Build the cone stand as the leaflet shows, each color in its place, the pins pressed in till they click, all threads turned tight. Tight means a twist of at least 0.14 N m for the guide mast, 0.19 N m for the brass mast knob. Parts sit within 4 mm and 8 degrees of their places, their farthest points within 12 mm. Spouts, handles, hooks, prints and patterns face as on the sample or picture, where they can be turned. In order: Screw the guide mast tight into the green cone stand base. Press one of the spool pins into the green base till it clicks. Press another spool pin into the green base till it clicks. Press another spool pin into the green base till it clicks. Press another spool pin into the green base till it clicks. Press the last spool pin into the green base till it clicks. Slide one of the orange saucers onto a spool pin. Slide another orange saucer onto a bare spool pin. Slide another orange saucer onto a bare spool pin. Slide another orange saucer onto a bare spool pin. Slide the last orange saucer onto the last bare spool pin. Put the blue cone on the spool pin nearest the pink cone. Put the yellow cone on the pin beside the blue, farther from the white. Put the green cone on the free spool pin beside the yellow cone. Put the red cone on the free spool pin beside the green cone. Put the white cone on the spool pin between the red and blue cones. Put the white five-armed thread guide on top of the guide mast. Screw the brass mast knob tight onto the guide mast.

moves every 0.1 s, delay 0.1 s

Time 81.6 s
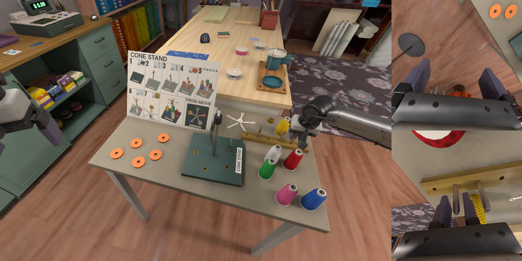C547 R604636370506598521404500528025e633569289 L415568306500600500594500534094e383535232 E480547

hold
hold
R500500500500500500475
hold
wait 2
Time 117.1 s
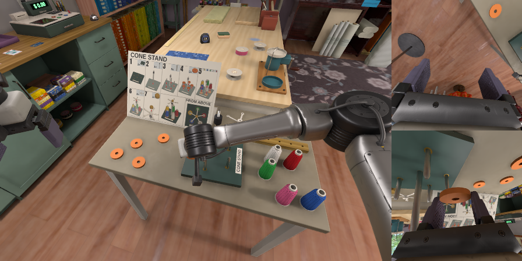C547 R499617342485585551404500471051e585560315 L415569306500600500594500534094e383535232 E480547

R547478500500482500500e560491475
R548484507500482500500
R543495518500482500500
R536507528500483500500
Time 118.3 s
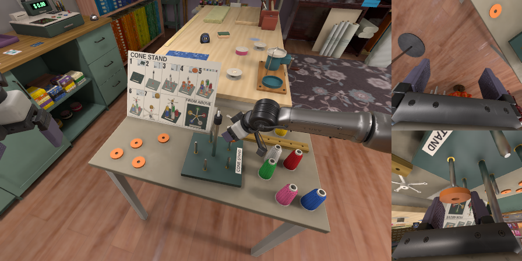C547 R533622363463585538427500431051e617564302 L415569306500600500594500534094e383535232 E480547

R499500500500499500500
hold
hold
R500506499
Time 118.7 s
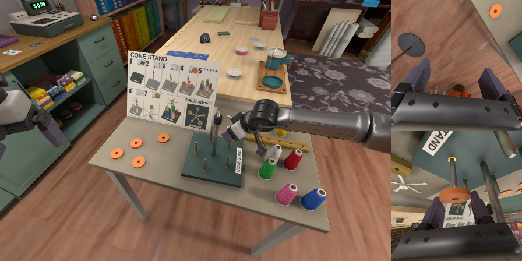C547 R533622363463585538428500431051e617565302 L415569306500600500594500534094e383535232 E480547

R500511499
R500515499
R500516500
R500523500
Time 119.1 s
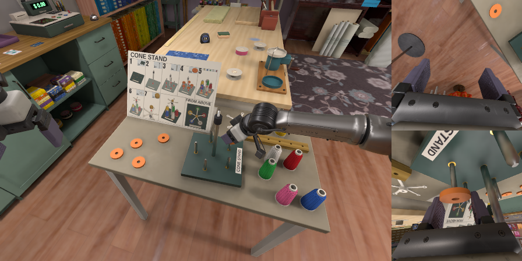C547 R533626363463585538428500431051e616566302 L415569306500600500594500534094e383535232 E480547

R500528500
R500529500
R500525500e495508503
R500519500
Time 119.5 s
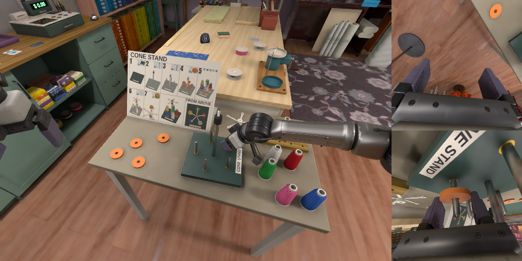C547 R533636363463585538428500431051e615571303 L415569306500600500594500534094e383535232 E480547

R500512500
R500506500
R500501500
hold
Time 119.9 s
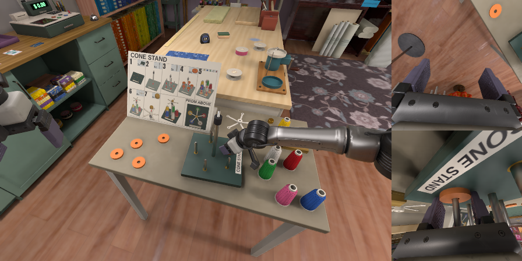C547 R533642363463585538428500431051e614573304 L415570306500600500594500534094e383535232 E480547

hold
R500501500500500500515
hold
hold
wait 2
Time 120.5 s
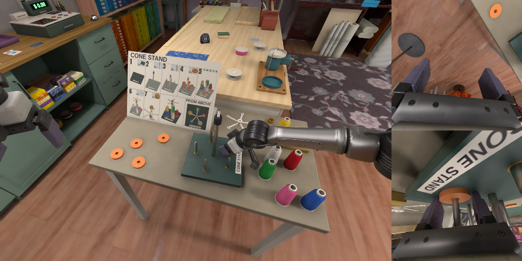C547 R533642363463585538428500431060e614573304 L415570306500600500594500534094e383535232 E480547

L500500500
R501496501
R501488501
R500474498500499500500
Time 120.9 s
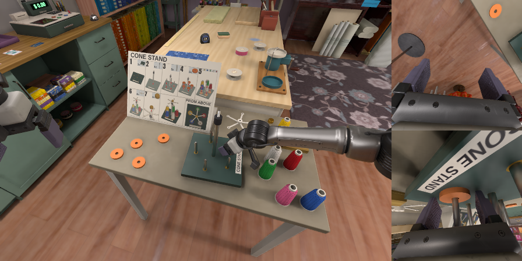C547 R533641363463585538428500431066e614573304 L415570306500600500594500534094e383535232 E480547

R500461494500497500500
R501455485500495500500e516480489
R503455474500494500500e519481486
R502461463500494500500e522485483
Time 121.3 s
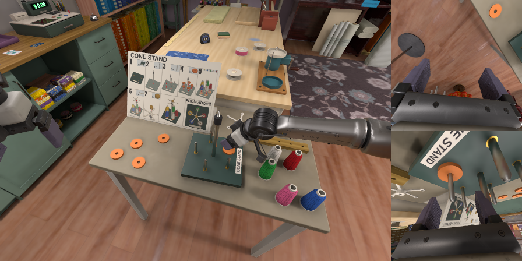C547 R533626359461585537431500427066e618567301 L415569306500600500594500534094e383535232 E480547

R499468455500493500500e519490484
R489477455500493500500e510492491
R476485461499494500500e497492502
R461495472499494500500e478493516
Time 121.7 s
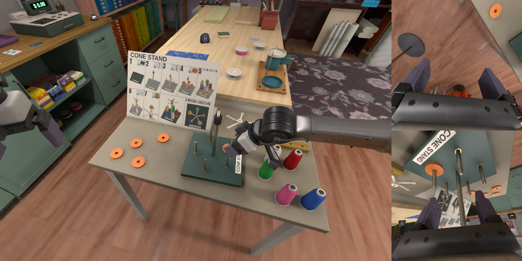C547 R531613342458585533438501421066e625562296 L415569306501600500594500534094e383535232 E480547

R451504483500494500500e464496525
R446511493500493500500e457498528
R446514500500493500500
R446516505500493500500
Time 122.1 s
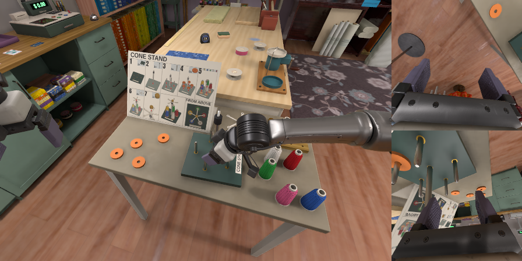C547 R511615336456585529446500416066e612560304 L415569306500600500594500534094e383535232 E480547

R446517507500494500500
R447518508500494500500e450507518
R448518508500494501500e448508515
R448518509500493501500
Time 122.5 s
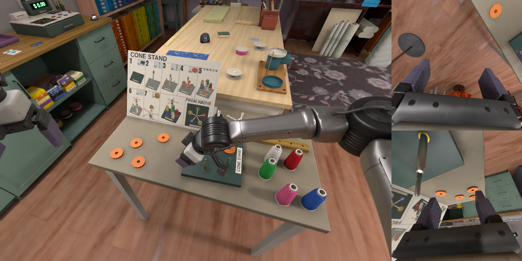C547 R489622338453585525454500411066e591562314 L415569306500600500594500534094e383535232 E480547

R448518510500493500500
R448518511500494500500
R448517511500494500500
R449518512501494500500
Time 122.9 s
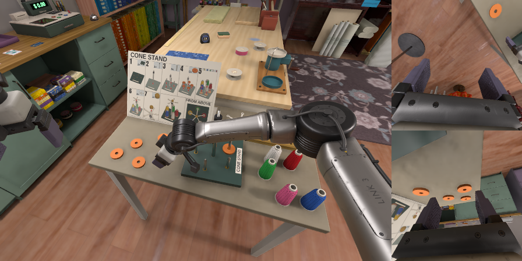C547 R467630342451585520462500407066e570568318 L415569306500600500594500534094e383535232 E480547

R449518513501494501500
R453516512500494501500
R460514511500496500500
R470510509501497500500
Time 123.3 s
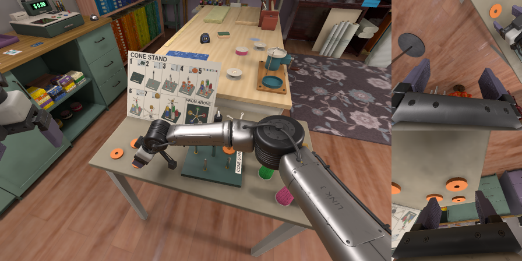C547 R447637347449585515471499404066e548577316 L415569306500600500594500534094e383535232 E480547

R480507506
R490503504
hold
R500500501
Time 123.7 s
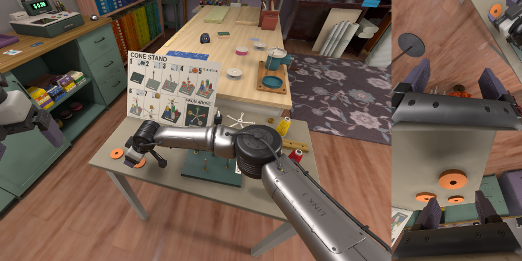C547 R439639349449585515472500404066e537582313 L415569306500600500594500534094e383535232 E480547

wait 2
R501505501
R501511501
R501516500
R500516500
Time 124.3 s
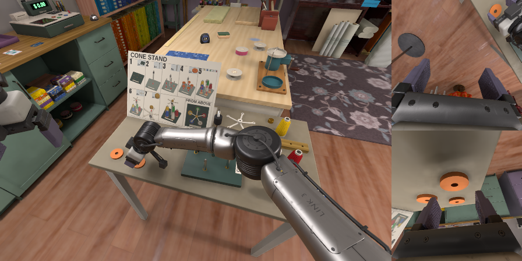C547 R439641349449585515472500404066e536583312 L415569306500600500594500534094e383535232 E480547

R500514500
R500509500
R500504500
hold
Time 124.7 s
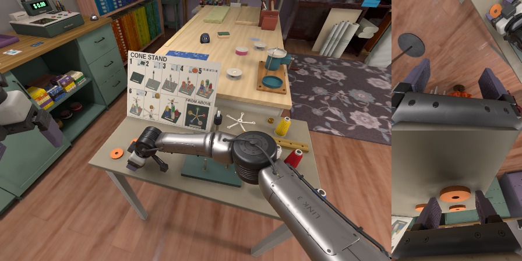C547 R439647349449585515472500404066e535586312 L415569306500600500594500534094e383535232 E480547

hold
R500500500500500500480
hold
hold
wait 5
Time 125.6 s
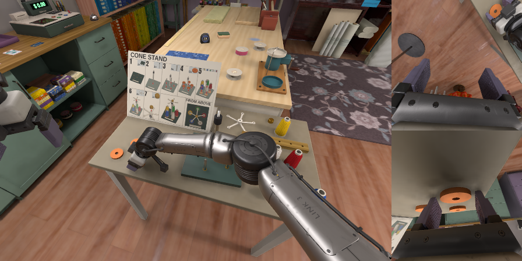C547 R439647349449585515472500404061e535586311 L415569306500600500594500534094e383535232 E480547

hold
hold
R500499500
R500492500500500500494
R500481500500499500500
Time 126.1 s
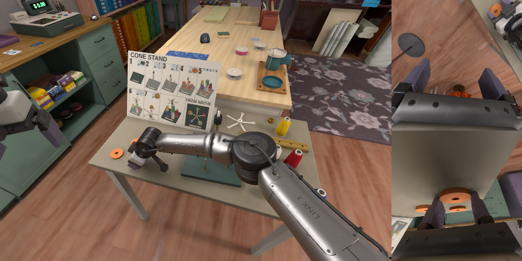C547 R439647349449585515472500404051e535586311 L415569306500600500594500534094e383535232 E480547

R503467501500495500500
R506456503500491500500
R513451505499488500500
R520451508499487500500
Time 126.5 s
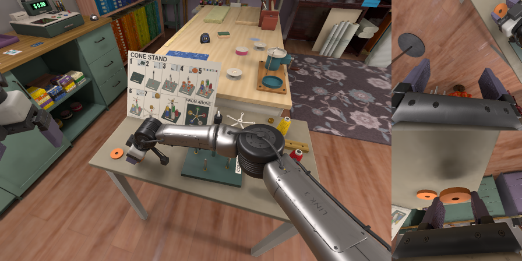C547 R441635350448585512478501402051e539580313 L415569306500600500594500534094e383535232 E480547

R530456511500487500500e527479508
R537462514500488500500
R541468516500488500500
R543472518500487500500
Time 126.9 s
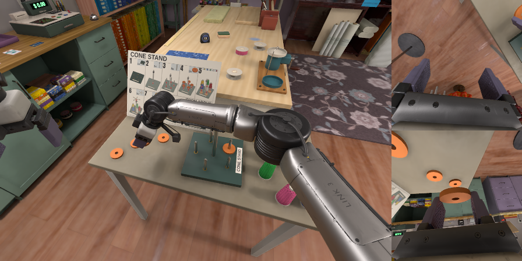C547 R452616351447585502496500400051e549572313 L415569303500600500594500534094e383535229 E480547

R546479519500487500500
R549486521500487500500
R550498521500488500500
R550508520499488500500
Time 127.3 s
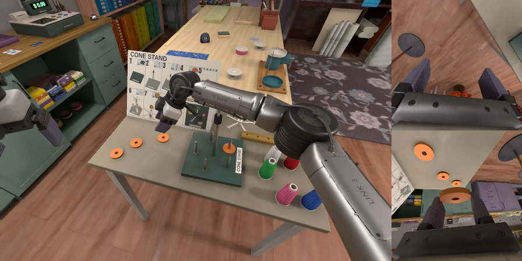C547 R471607359447585493515501401051e562570314 L415569303500600500594500534094e383535229 E480547

R550515518499487500500
R550517516500487500500
R550520512501488499500
R549522508500488499500
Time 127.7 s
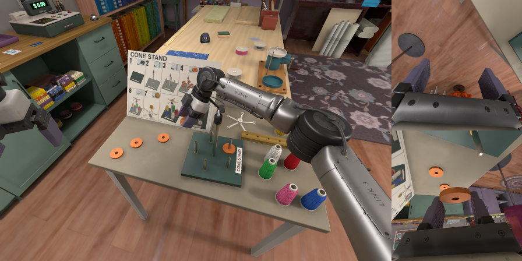C547 R492611366449584483532500405051e571574314 L415569303500600500594500534094e383535229 E480547

R542521503500489500500
R534517500500491500500
R524512498e516502497
R516508498
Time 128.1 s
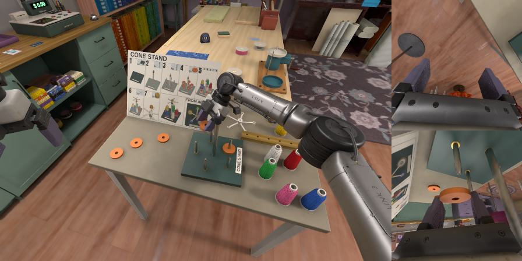C547 R509620368453585476546500411051e579579313 L415569303500600500594500534094e383535229 E480547

hold
R502501499
hold
hold
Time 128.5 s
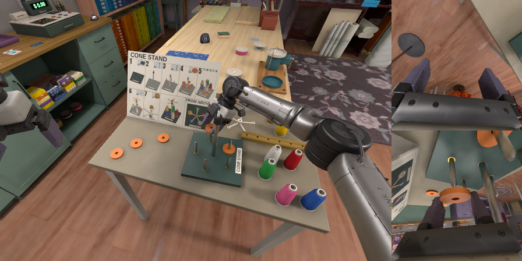C547 R514622370453585475547500412051e583579316 L415569306500600500594500534094e383535232 E480547

R500506501500499500500
R500511501
R500515500
R500517500
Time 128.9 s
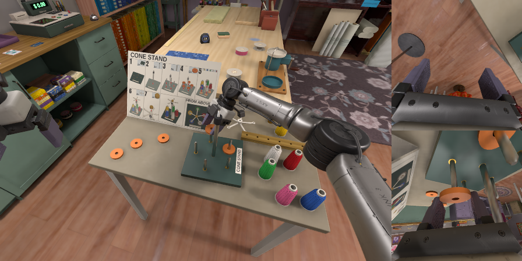C547 R514624371453585474548500412051e582580316 L415569306500600500594500534094e383535232 E480547

R500523500
R500528500
R500529500
R500526500
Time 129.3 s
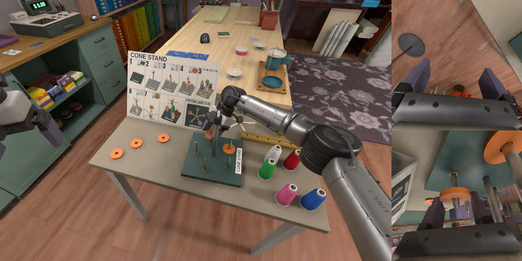C547 R514633371453585474548500412051e581585315 L415569306500600500594500534094e383535232 E480547

R500519500
R500512500
R500506500
hold
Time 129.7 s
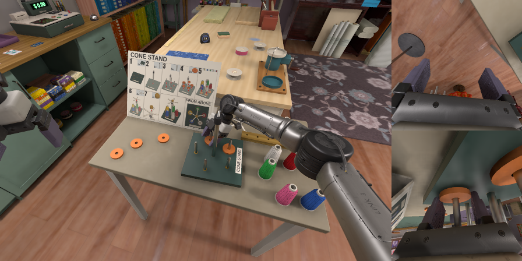C547 R514642371453585475548500412051e579589315 L415569306500600500594500534094e383535232 E480547

hold
R500501500500500500515
hold
hold
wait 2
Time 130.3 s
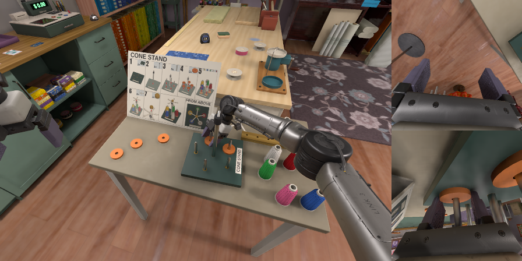C547 R514642371453585475548500412054e579589315 L415569306500600500594500534094e383535232 E480547

hold
R500499499
R500493499
R501483500500499500500
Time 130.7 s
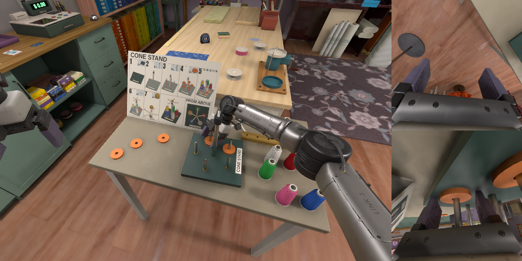C547 R514642371454585475548500412066e579589315 L415569306500600500594500534094e383535232 E480547

R506471499502496497500
R512462498504492494500
R517455496505490492500
R519452496505489492500
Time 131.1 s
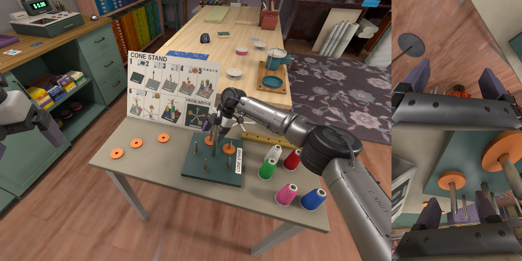C547 R516632370458587474553501415066e582583315 L415569306500600500594500534094e383535232 E480547

R517451496506489492500
R513450497506488492500
R508449499507488492500e498465500
R504448500507488493500
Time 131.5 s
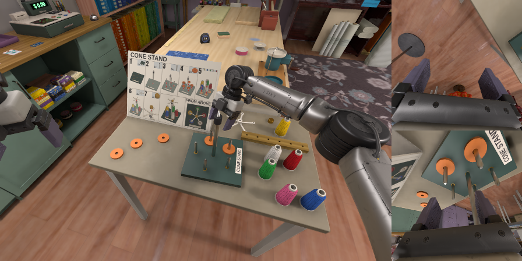C547 R523611368473593477566501425066e586571315 L415569306500600500594500534094e383535232 E480547

R498450502507489493500
R492453504507489493500
R486462505506491494500
R483472506505492496500
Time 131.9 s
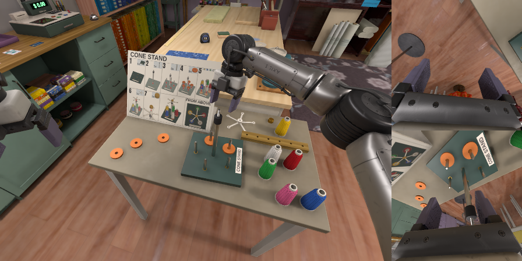C547 R522590369486598483578500437066e581557315 L415569306500600500594500534094e383535232 E480547

R485486505504495497500
R488495504503497498500
R494500502
R497500500500499500500
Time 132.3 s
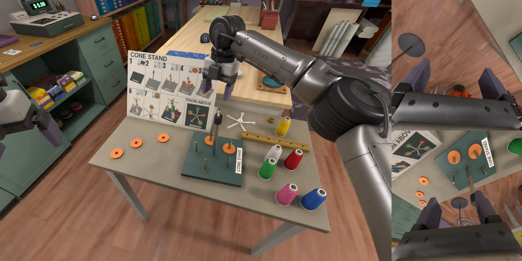C547 R517582371492599488582500443066e572552316 L415569306500600500594500534094e383535232 E480547

hold
hold
B500500499
B500500489
B500500472
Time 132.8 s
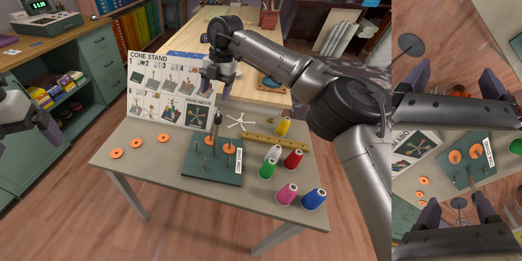C547 R516582371492599488583500444066e572552316 L415569306500600500594500534094e383535232 E480547

B500500454
R501500501 B500500444
B500500443
B500500451
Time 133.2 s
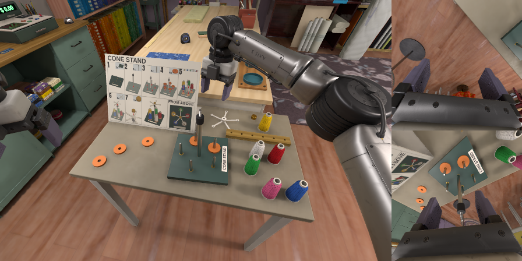C547 R521586368492599488582500443066e576556312 L419572304500600500594500533094e387539230 E480547

B500500467
hold
hold
hold
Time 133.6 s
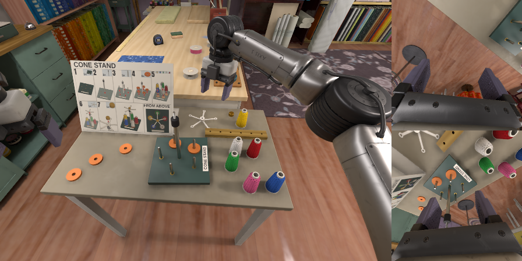C547 R513589370492599488583500445066e569559315 L413575305500600500594500535094e381542230 E480547

hold
R501500500
hold
hold
hold
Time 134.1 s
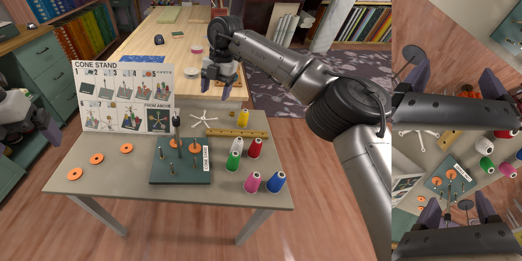C547 R513589370492599488583500445066e569559315 L413575305500600500594500535094e381542230 E480547

L497507503501500501472
L492516507503501502500
L487529513506502502500
L483538517508503502500
L479544520510503503500
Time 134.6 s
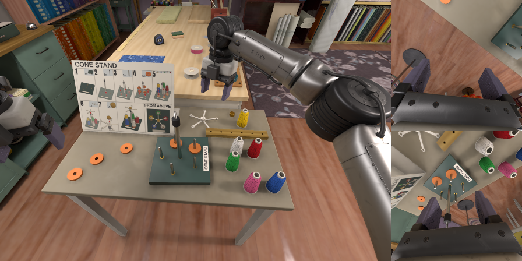C547 R513589370492599488583500445066e569559315 L410581307498600504594500534092e380545230 E480547

L478546521511503504500e492520499
L478547521511503504500
L478547521511503503500
L478547521511503503500
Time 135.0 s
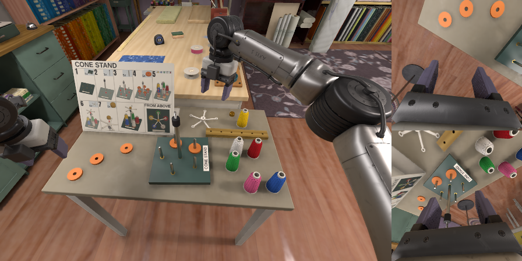C547 R513589370492599488583500445066e569559315 L401600316494598519596500529066e377554230 E480547

L478547522511503503500
L478547522511503503500e497525502
L478547522511503503500e499525504
L479546521511503502500e500527505
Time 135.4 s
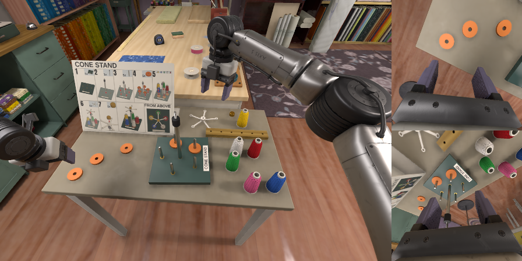C547 R513589370492599488583500445066e569559315 L392620325491594533597500525066e374565231 E480547

L480545520511503502500e501526505
L482539518509503502500e502525505
L486533515508502502500e503522504
L491523510506501501500e502516502
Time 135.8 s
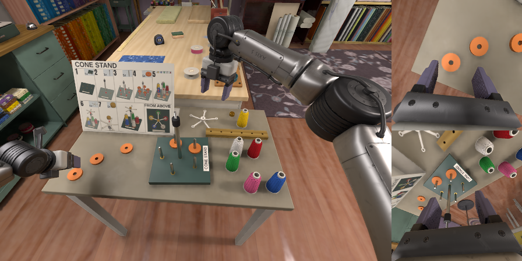C547 R513589370492599488583500445066e569559315 L383638333490588546598500521066e375576234 E480547

L495515505504501501500e501510501
L497507503e501504501
L499503501
hold
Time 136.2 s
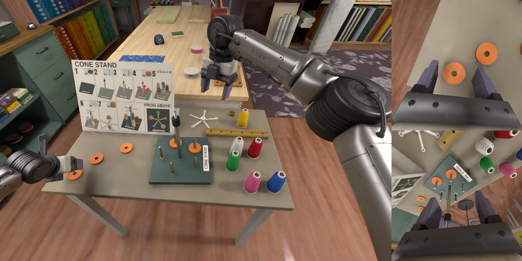C547 R514585367492599488584500446066e570554312 L381641331489585552598500520066e377577230 E480547

hold
L500505500
L500510501
L501515501
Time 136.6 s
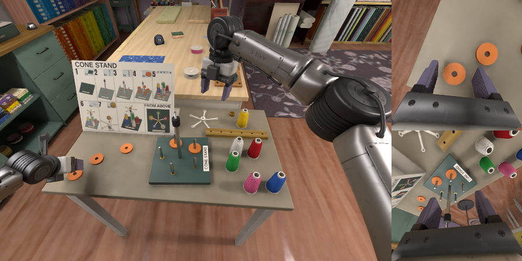C547 R513589370492599488583500445066e569559315 L381646336489585552598500520066e376581235 E480547

L501516501
L500513500
L499509500
L499505500
